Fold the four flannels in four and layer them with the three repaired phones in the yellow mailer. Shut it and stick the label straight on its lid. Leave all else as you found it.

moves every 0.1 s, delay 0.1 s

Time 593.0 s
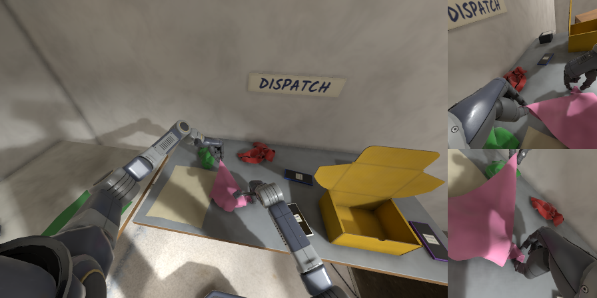C543 R534667347500600500498500600011t515528624i515565626m506544575r490540566l479539560e566632251 L496638382528594481417514446000t514461625i516447626m507455563r490457556l478458551e428594310 E510542

Rt500503500i500494500
Rt500503500i501494500
Rt500504500i501494500
Rt500504500i501493499
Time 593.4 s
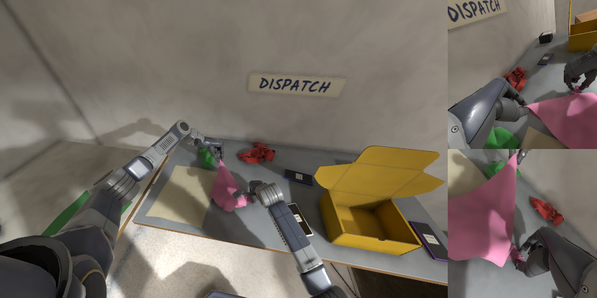C543 R534666347500600500498500600004t515532624i516558626m506544575r490540566l479539560e566632251 L496638382528594481417514446000t514461625i516447626m507455563r490457556l478458551e428594310 E510542

Rt500504500i501493499
Rt500504500i501494499
Rt500504500
Rt500505500i501496499
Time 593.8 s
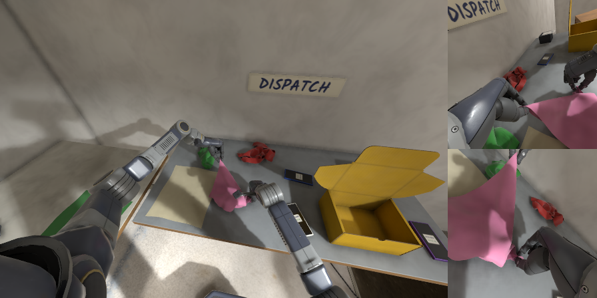C543 R534667347500600500498500600000t515535625i517551626m506544575r490540566l479539560e566632251 L496638382528594481417514446000t514461625i516447626m507455563r490457556l478458551e428594310 E510542

Rt500506500
Rt500507500
hold
Rt500508498i500494498m500499499
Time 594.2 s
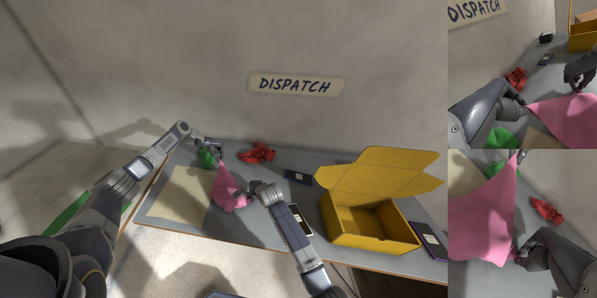C543 R534666347500600500498500600000t515537626i517552626m506544575r490540566l479539560e566632251 L496638382528594481417514446000t514461625i516447626m507455563r490457556l478458551e428594310 E510542

Rt501512496i501489496m500500497r500500497l500500498
Rt501514495i502487495l501500497
R501500499m500500497r500500497
Rm500500497r500500497l501501497
Rm500500497r500500497
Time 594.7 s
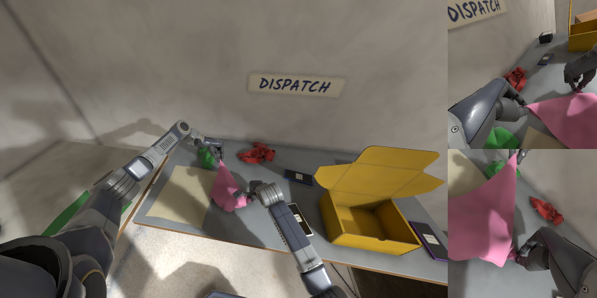C543 R534666347500600500498500600000t515539625i517552626m506544571r490540563l479539557e566632251 L496638382528594481417514446000t514461625i516447626m507455563r490457556l478458551e428594310 E510542

Rm500500497r500500497l500500498
Rm500500497r500500497l500500498
Rm500500497l500500498
Rm500500497r500501497l500501498
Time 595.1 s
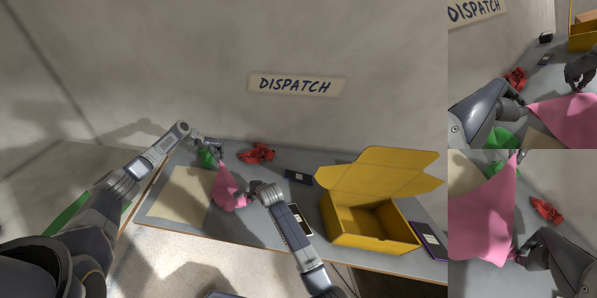C543 R534666347500600500498500600000t515539625i517552626m506544567r491540559l479540554e566632251 L496638382528594481417514446000t514461625i516447626m507455563r490457556l478458551e428593310 E510542

Rm500500497l500501498
Rm500500497
Rm500501498r499501499l500501499
Rl500501499
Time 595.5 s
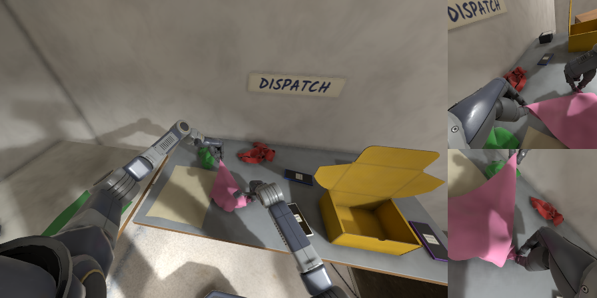C543 R534666347500600500498500600000t515539625i517552626m506545563r490542556l478542551e566632251 L496638382528594481417514446000t514461625i516447626m507455563r490457556l478458551e428594310 E510542

Rm500501499r499501499
Rr500502499
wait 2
R502496498 L499496497500499500500
R503492497501500501500 L497493495500497499500
R505487496502500503500 L494491492500495499500e484500493
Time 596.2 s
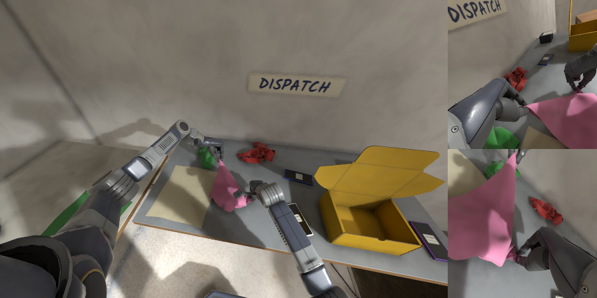C543 R535665347499600501498499600000t515539625i517552626m506545562r490543556l478542551e566633250 L496637381529594482418515445000t514461625i516447626m507455563r490457556l478458551e426594308 E510542

R507483494502500503500 L492489489499494499500
R508480493502500504500 L491486487499493498500
R509478493502500504500 L491485486499492498500
R510476492502499504500 L490485485499492498500
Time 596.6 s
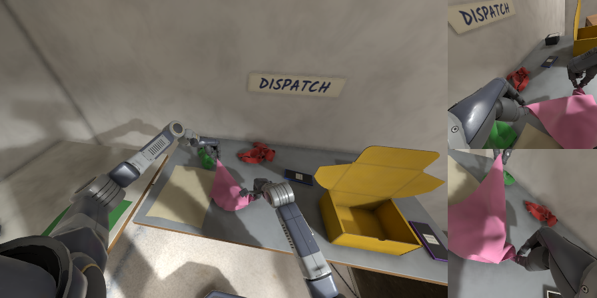C543 R538657345493600504499496600000t515539625i517552626m506545562r490543556l478542551e567633247 L492631377533593484425516436000t514461625i516447626m507455563r490457556l478458551e416595303 E510542

R510475492502499505500 L490485484499491498500
R510476492502500505500 L490486483499491498500
R510476491502500504500 L489486482499492498500
R509475491502500504500 L489486483500492498500e481500483
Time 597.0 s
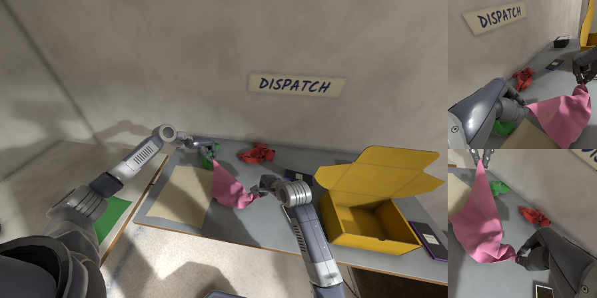C543 R542646342486599507498493600000t515539625i517552626m506545562r490543556l478542551e567634245 L488625370538592488435517426000t514461625i516447626m507455563r490457556l478458551e408597295 E510542

R509475491502500505500 L490486482500492499500
R510475491502500505500 L489487481500492498500
R510474491503500505500 L489488481500492497500
R510474490503500505500 L489488480500492497500
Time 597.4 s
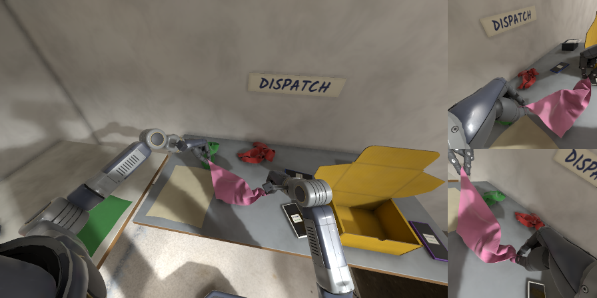C543 R546635338479597511499489599000t515539625i517552626m506545562r490543556l478542551e568634245 L483620363542590493445520419000t514461625i516447626m507455563r490457556l478458551e400598286 E510542

R510474489503500506500 L489488479500492497500
R510474490503500506500 L489488478500492496500
R510474490503500505500e509497503 L489488478501492496500e489505474
R510474489503500505500 L489489478501492497500
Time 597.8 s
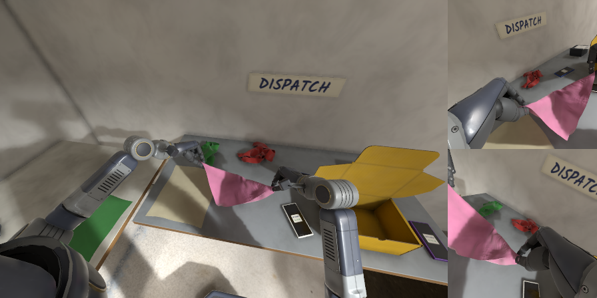C543 R549625335472595515500485599000t515538625i517552626m506545562r490543556l478542551e569634245 L479615355547588499456522413000t514461625i516447626m507455563r490457556l478458551e396601277 E510542

R510474489503500505500 L489490477500492497500
R509476490503500505500 L490491478500493497500
R507479491502500504500 L491492481501494498500
R506484492501500503500 L493494486500495499500
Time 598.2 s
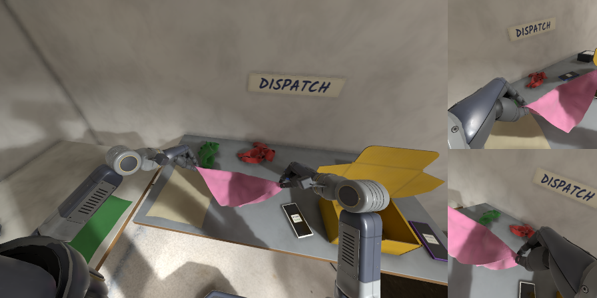C542 R553613330465592519502480598000t515538625i518552626m506545562r490543556l478542551e573632247 L473610345551586507469526409000t514461625i516447626m507455563r490457556l478458551e393605262 E510542

R504488494501500502500 L496496490500497499500
R502494497 L499498494500499499500
R501498499 L500499497
hold
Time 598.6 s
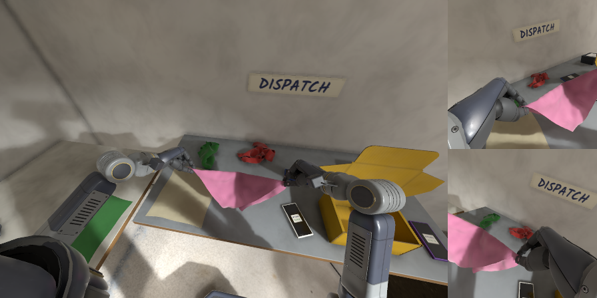C542 R554610329463591520502479598000t515538625i518552626m506545562r490543556l478542551e574632248 L472609343552585508472526408000t514461625i516447626m507455563r490457556l478458551e393606259 E510542

L500499499
hold
hold
hold
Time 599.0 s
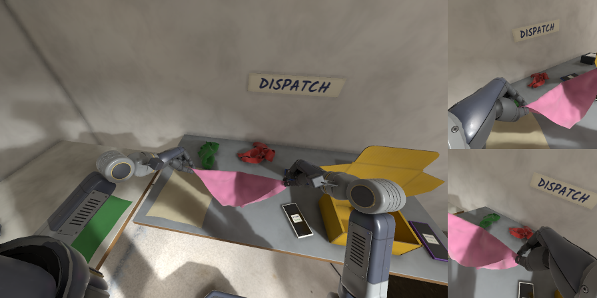C542 R554610329463591520502479598000t515538625i518552626m506545562r490543556l478542551e574632248 L472609343552585508471526408000t514461625i516447626m507455563r490457556l478458551e393606259 E510542

hold
hold
hold
hold
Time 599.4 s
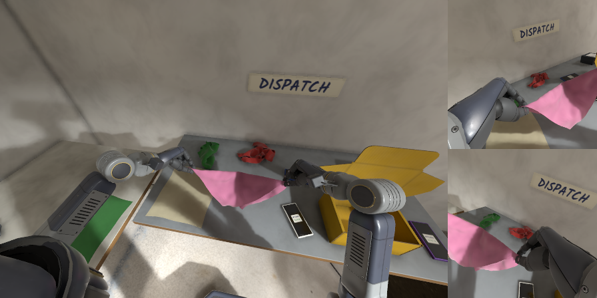C542 R554610329463591520502479598000t515538625i518552626m506545562r490543556l478542551e574632248 L472609343552585508471526408000t514461625i516447626m507455563r490457556l478458551e393606259 E510542

hold
hold
hold
hold
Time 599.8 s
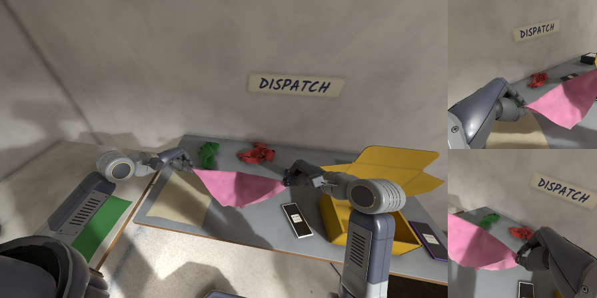C542 R554610329463591520502479598000t515538625i518552626m506545562r490543556l478542551e574632248 L472609343552585508471526408000t514461625i516447626m507455563r490457556l478458551e393606259 E510542

hold
hold
R501500507501500499500 L502499507500500501500
R502499517500500498500 L503499516500499501500
R503499526500501496500 L505500525500498502500e500489526
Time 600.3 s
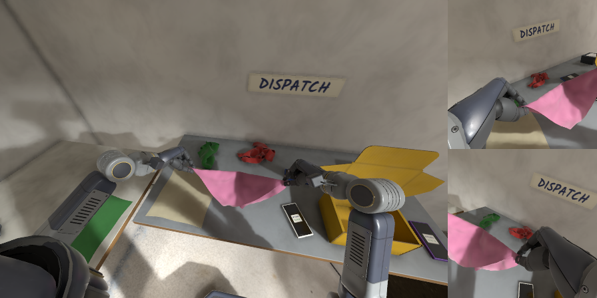C542 R554610331464591521502479598000t515538625i518552626m506545562r490543556l478542551e574632249 L472609344551585508471526408000t514461625i516447626m507455563r490457556l478458551e393605261 E510542

R504500532500502494500 L506500531500498503500
R504501535500502493500 L507500533500498504500
R504500534500502492500 L507500533500498504500
R503500530501502491500 L506500530500497504500
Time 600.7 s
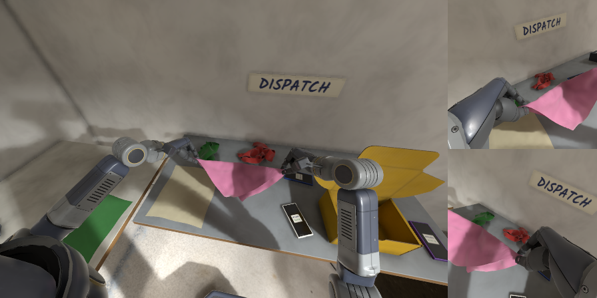C543 R556610346473594520502480598000t515538625i518552626m506545562r490543556l478542551e579625261 L475610359547588508473523407000t514461625i516447626m507455563r490457556l478458551e395599277 E510542

R502502525501502491500 L505501526501497504500e507488525
R501503518501502491500 L504503519501497505500
R500505511500502491500 L503504511500497505500
R499512502500502493500 L502508503500495504500
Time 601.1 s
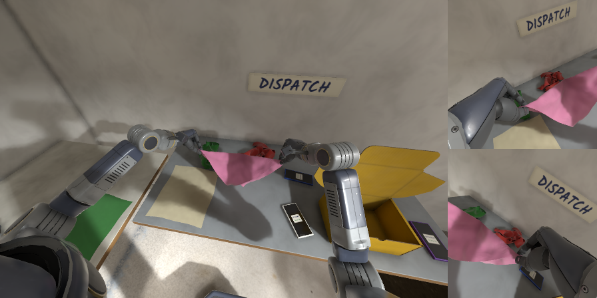C543 R557611356485597521502479598000t515538625i517552626m506545562r490543556l478542551e580622266 L476611369541591510475522406000t514461625i516447626m507455563r490457556l478458551e397595284 E510542

R498520494500501495500 L501515496501494503500
R498526487500500496500 L500523489501493503500
R498529484500500497500 L498529485500493503500
R497528481499500498500 L498527483500494502500e503519483
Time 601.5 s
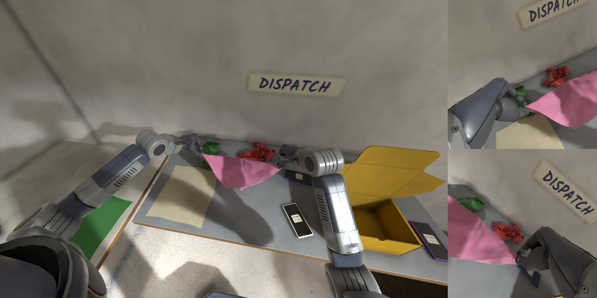C543 R557619355494598521501479598000t515538625i517552626m506545562r490543556l478542551e577625262 L477618369535593513482521404000t514461625i516447626m507455563r490457556l478458551e399598284 E510542

R496525479498500498500 L498524481500494502500e502517482
R496523477498499498500 L497522478499495502500
R496522476497499499500 L497521475499495502500
R495521475497499499500 L496519473499495502500
